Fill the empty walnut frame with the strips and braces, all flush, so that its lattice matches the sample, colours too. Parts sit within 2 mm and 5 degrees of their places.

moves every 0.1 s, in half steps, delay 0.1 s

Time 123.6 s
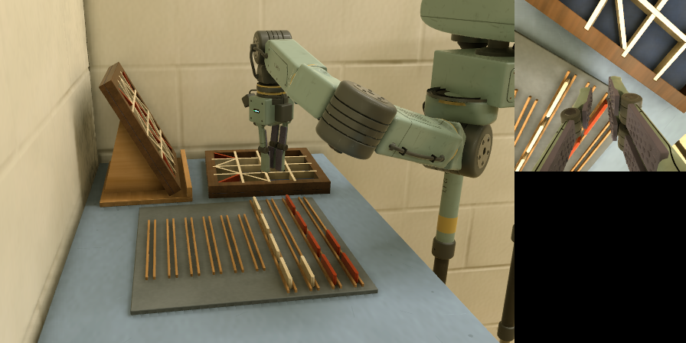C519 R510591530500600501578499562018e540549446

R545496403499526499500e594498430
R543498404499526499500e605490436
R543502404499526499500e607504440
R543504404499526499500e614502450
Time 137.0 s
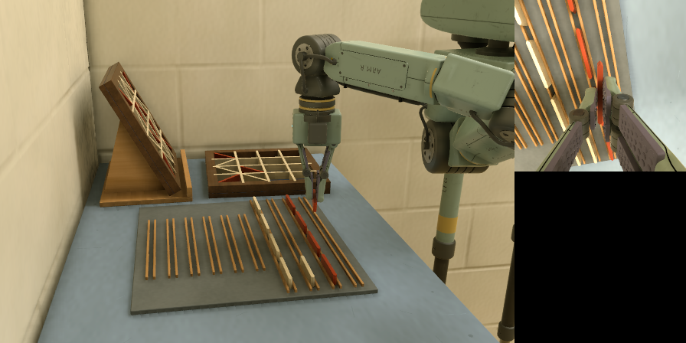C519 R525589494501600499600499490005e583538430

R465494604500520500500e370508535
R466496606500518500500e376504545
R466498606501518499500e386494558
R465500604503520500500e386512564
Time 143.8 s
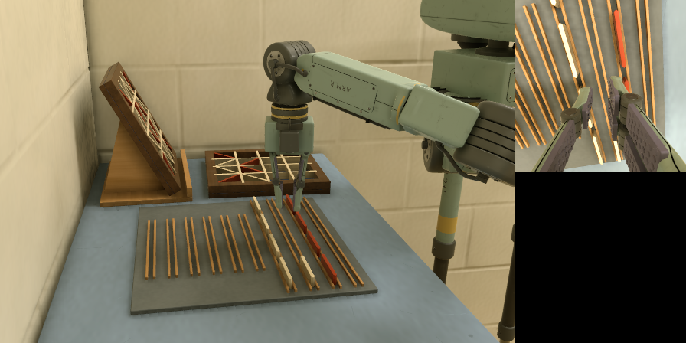C519 R516592478501600500600499498018e586549425

R519516394499482501500
R519518394500482500500
R516520411500484500500e558514496
R513522431500488500500e551486506
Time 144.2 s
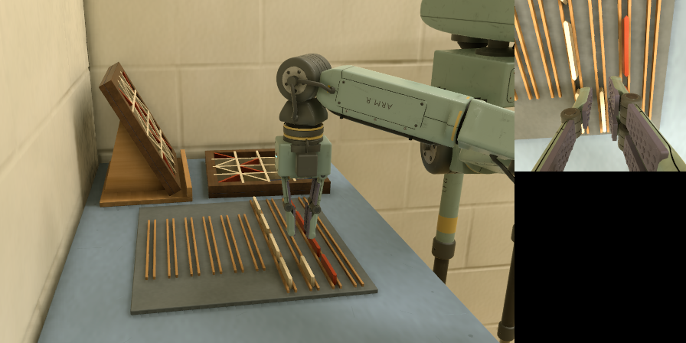C519 R519596457500600500599500511018e601552423

R509522452499492501500e535482507
R506520466497494500500
R502514484
R500510494
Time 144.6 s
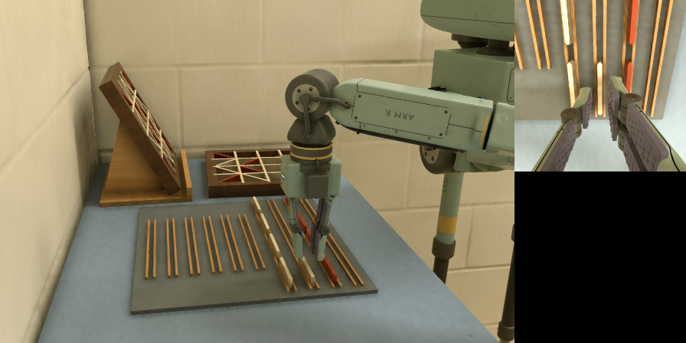C519 R521600450500600500599500516018e606551424

hold
R500502500
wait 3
R501510501
R501520501501500501500
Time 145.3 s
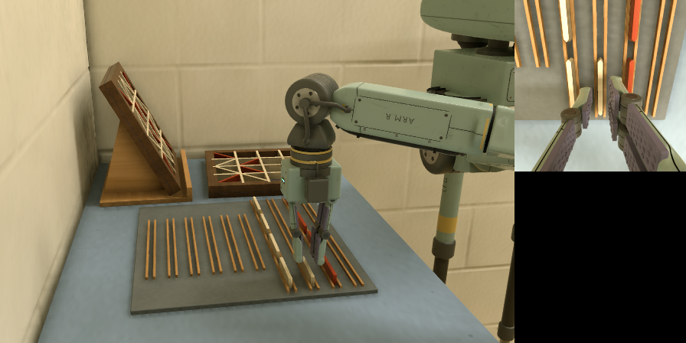C519 R521601449500600499599500516018e607551424

R500522500
R500516500500500500482
R499510501
R499506501
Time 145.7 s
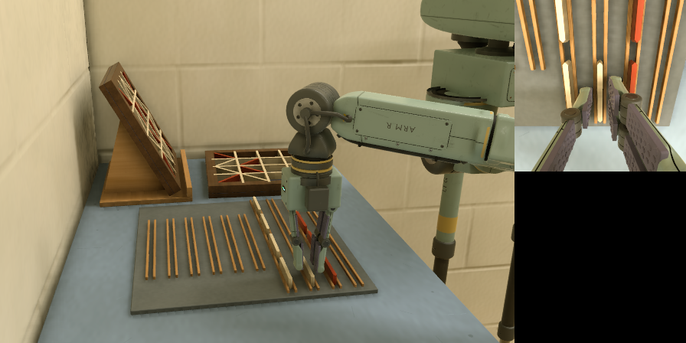C519 R521605450500600500599500516014e607553423

hold
hold
R500492500
R500480503500498500500
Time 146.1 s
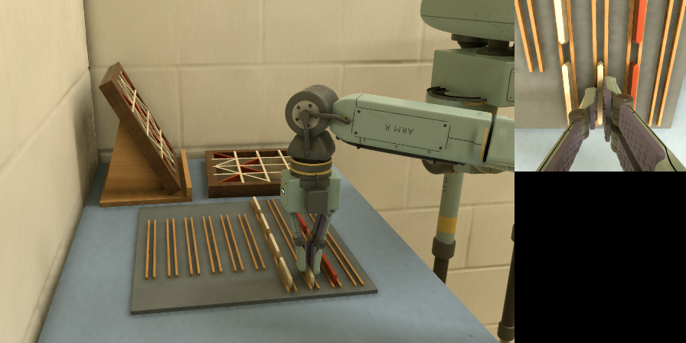C519 R521605450500600500599500516006e607553423

R498464516500492500500
R495456532500484500500
R489456558500474500500
R486464578501466499500
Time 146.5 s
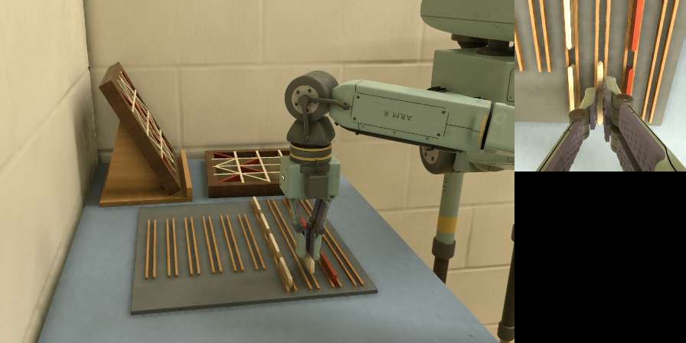C519 R520599453499600499598501521005e605549424

R484472586501464499500
R484478589501462501500e450470512
R484484589501462501500e442486509
R485486588501462501500e433498506
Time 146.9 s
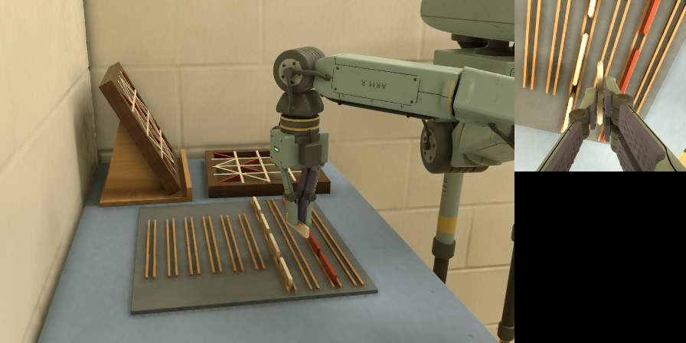C519 R517592472500600499588501548005e593540428

R485488588501460499500e429498508
R484490589503460500500e425498512
R484494589501460501500e425496518
R484494589501460501500e421498522
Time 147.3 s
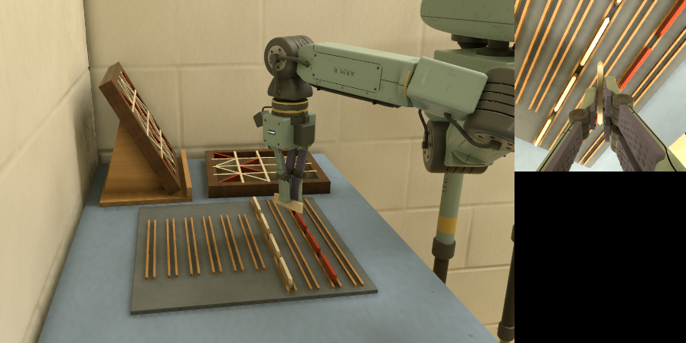C519 R514590491500600500571500571005e578539430

R485494588500462500500e421498527
R484494589503460500500e419500532
R485496588501460501500e420500536
R484498589501460501500e418500542
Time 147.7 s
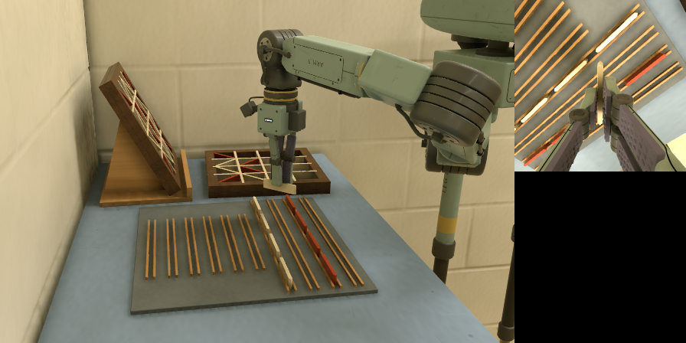C519 R511589506500600500551500586005e565538435

R484500586500462500500e423498547
R484500589503460500500e422502554
R484500589501460501500e426504556
R484498589501460501500e426508559
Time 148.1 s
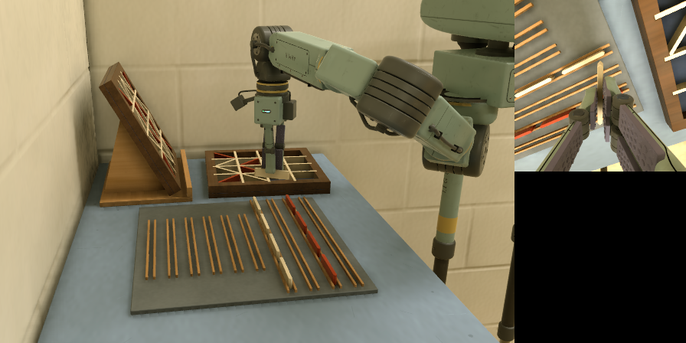C519 R507588527500600500522500598005e545538448

R485500588501462501500e430508563
R486502586501462501500e441498566
R485504588501462501500e441506572
R484504589500462500500e445506573
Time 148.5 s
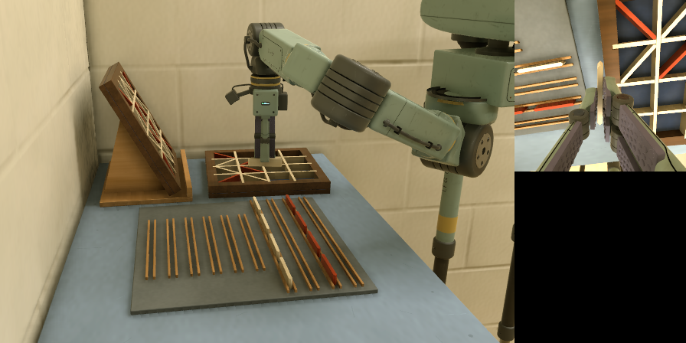C519 R504589546500600500494500600005e531539463

R484504586503462500500e450508574
R484504589501460501500e451512579
R485506588501460501500e458510577
R484510589500460500500
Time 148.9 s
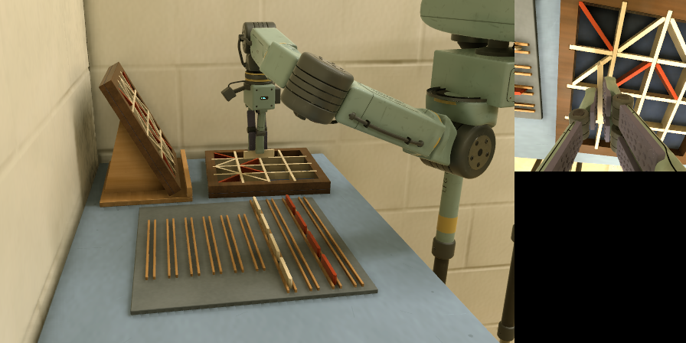C519 R501589564500600500466500594005e521541479

R484510586501462501500
R484510589501460501500e479496582
R485512588501462501500e474522582
R485516585501462501500e475528580
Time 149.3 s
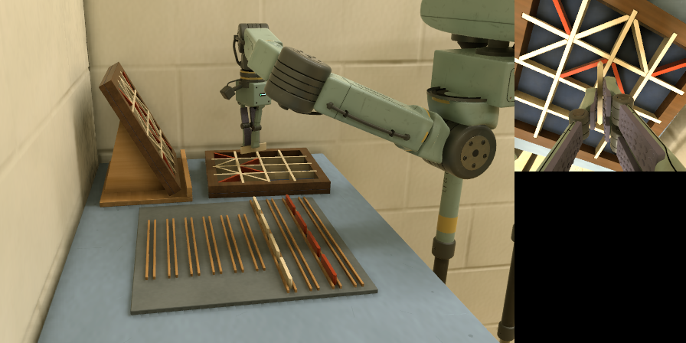C519 R498592582500600500441500581005e516541497

R486518575501466501500
R488518562501472501500
R492520544501482501500
R494520528501488501500
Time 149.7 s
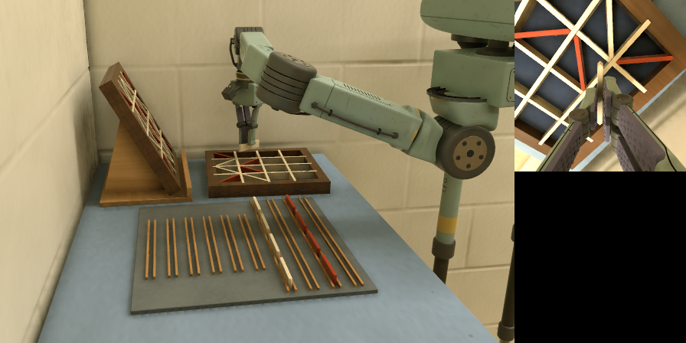C519 R495595596500600500426500567005e514543508

R496514516501492501500
R499510507
hold
hold
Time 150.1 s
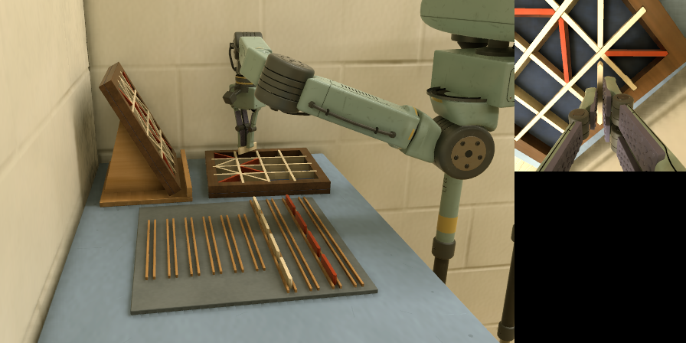C519 R494598600499600500422499562005e513545512

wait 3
R499500499
R497502497
R497506497500500497500
R499510499
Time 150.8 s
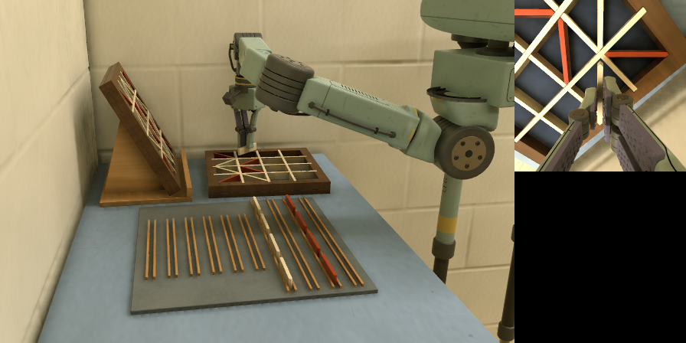C519 R494598600499600500422499562005e513545511

R500510500500500500500
R500508500
R501506501
R501508501
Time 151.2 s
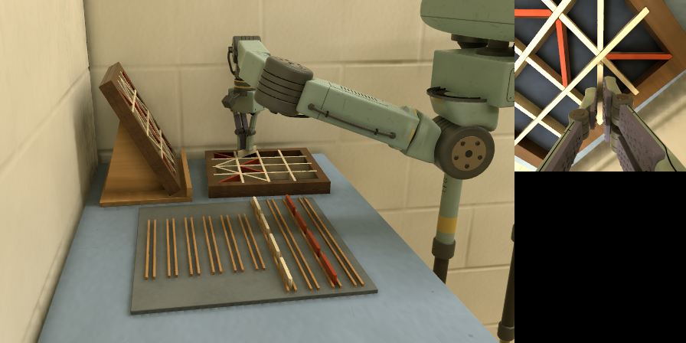C519 R494600599500600500422500562005e513546511

R501512501
R500516500
R500518500
R499516499
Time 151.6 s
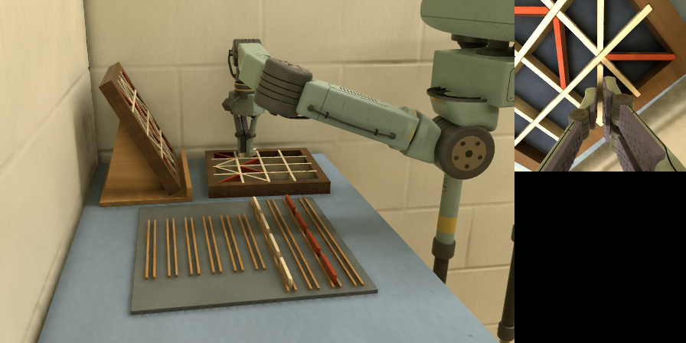C519 R494603600500600500422500562005e512547511

hold
hold
R500502500500500500510
R500502500500500500503
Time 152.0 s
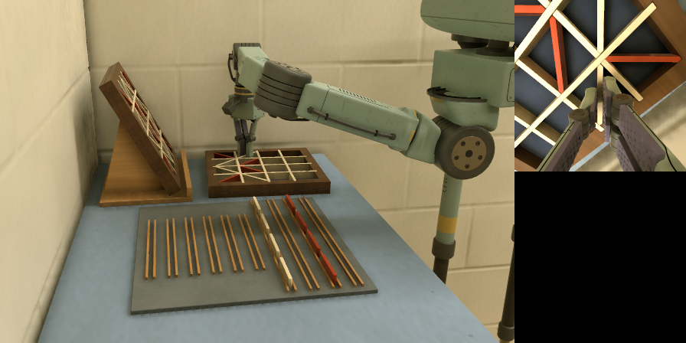C519 R494604600500600500422500562006e512548511

hold
hold
hold
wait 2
R500490500
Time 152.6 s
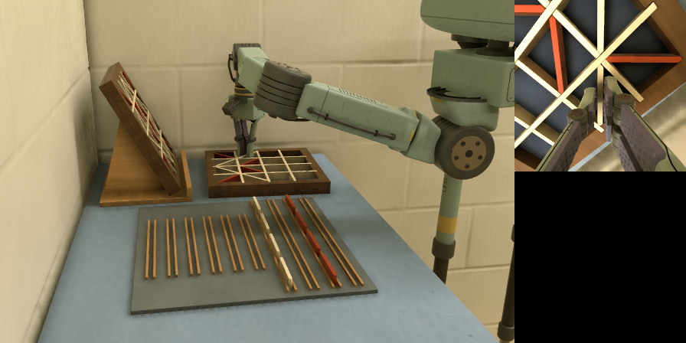C519 R494605600500600500422500562008e512548511

R499478499500502500510
R500466489500508500500
R502462479500518500500
R505464468500528500500
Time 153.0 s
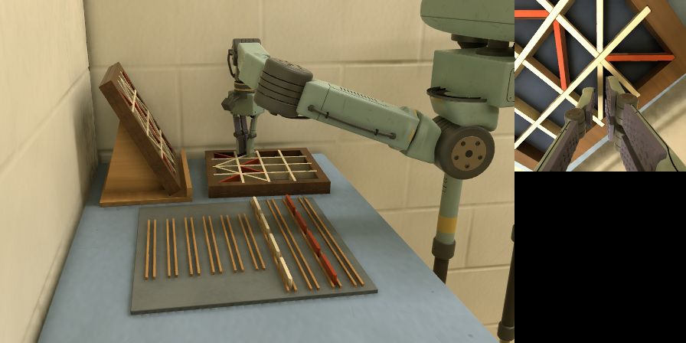C519 R494600598500600500424500565018e513545509

R503470458500534500500
R505478453499538499500
R503484452499540499500
R505488453500538500500
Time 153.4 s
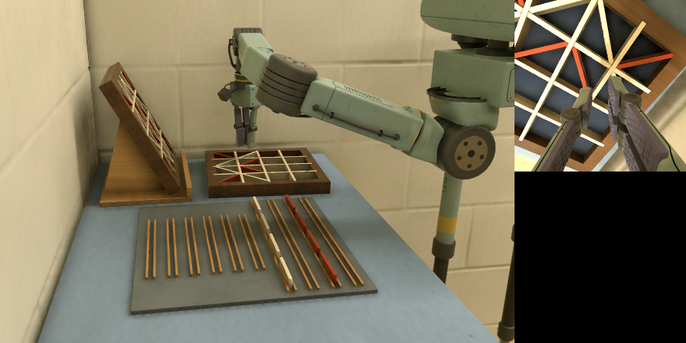C519 R495594589500600501443500582018e514544500

R503490452500538500500
R503490452500538500500e503512458
R505492453497538500500
R505494451497540500500
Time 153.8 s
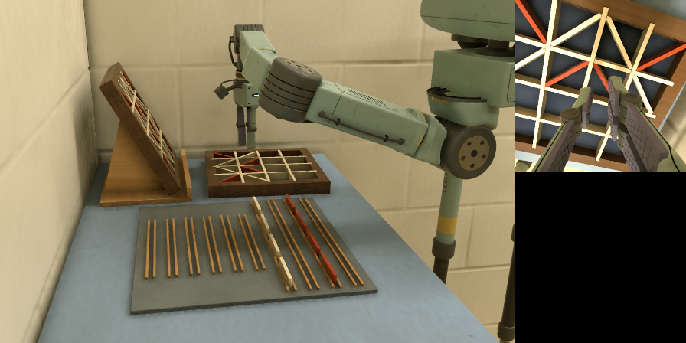C519 R496592580500600501467499595018e515546491

R503496452500538500500
R503498452500538500500
R503496452499538499500
R505498453499538499500
